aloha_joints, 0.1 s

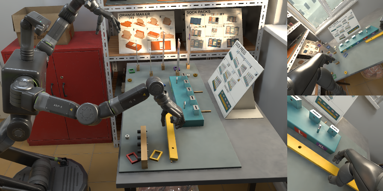R joints 88 26 -31 47 35 -87 10, 721 -361 46, -17 3 -98, 97 -16 -18, 45, tips 15 16 124, 24 77 126, 7 77 125, -10 40 66, -22 39 59. L joints 149 35 -87 92 98 -98 58, 488 136 360, 0 0 -100, -100 0 0, 96, tips 15 12 123, 21 -106 124, 4 -106 125, -13 -107 122, -28 -104 102. Torso joints 147. Base. Camera 455 -1423 807, 12 87 -48, 99 -16 -4
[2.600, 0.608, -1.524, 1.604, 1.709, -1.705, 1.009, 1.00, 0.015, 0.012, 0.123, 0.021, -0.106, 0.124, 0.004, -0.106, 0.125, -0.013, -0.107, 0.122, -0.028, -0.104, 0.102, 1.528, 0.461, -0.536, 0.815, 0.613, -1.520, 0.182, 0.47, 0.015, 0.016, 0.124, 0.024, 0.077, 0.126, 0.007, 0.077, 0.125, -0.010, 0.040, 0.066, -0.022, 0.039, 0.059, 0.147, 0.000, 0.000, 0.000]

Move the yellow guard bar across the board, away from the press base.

[2.601, 0.608, -1.524, 1.604, 1.709, -1.705, 1.010, 1.00, 0.015, 0.012, 0.123, 0.021, -0.106, 0.124, 0.004, -0.106, 0.125, -0.013, -0.107, 0.122, -0.028, -0.104, 0.102, 1.499, 0.467, -0.532, 0.826, 0.613, -1.499, 0.183, 0.28, 0.015, 0.027, 0.124, 0.024, 0.068, 0.126, 0.007, 0.067, 0.125, -0.010, 0.040, 0.066, -0.021, 0.039, 0.059, 0.147, 0.000, 0.000, 0.000]
